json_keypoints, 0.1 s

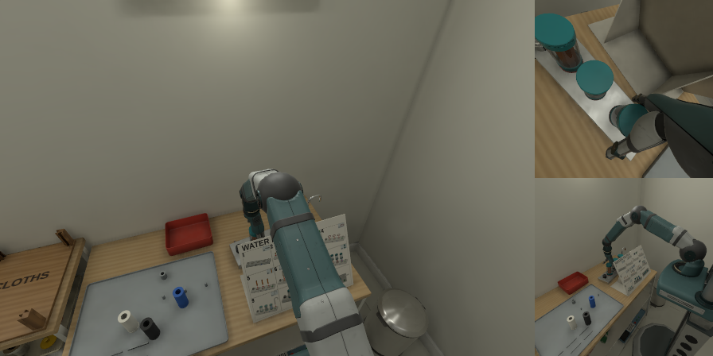R 686 -7 127, 59 13 -80, -78 -18 -60, 96, tips 15 20 128, 25 138 104, 4 136 117. Base. Camera 22 146 940, 74 -25 -62, -32 -95 0
{"arm": {"points": [615.2, -22.9, 222.9, 730.8, 3.3, 161.9, 640.4, -17.2, 92.2], "thumb": [14.8, 19.5, 128.0], "index": [24.6, 137.7, 103.7], "middle": [3.9, 135.7, 116.6]}, "base": [0.0, 0.0, 0.000]}

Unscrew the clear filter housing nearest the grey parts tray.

{"arm": {"points": [615.3, -22.9, 222.9, 725.1, 2.0, 157.5, 646.3, -15.9, 96.7], "thumb": [14.8, 37.5, 126.0], "index": [23.9, 135.0, 106.2], "middle": [3.8, 130.7, 118.6]}}
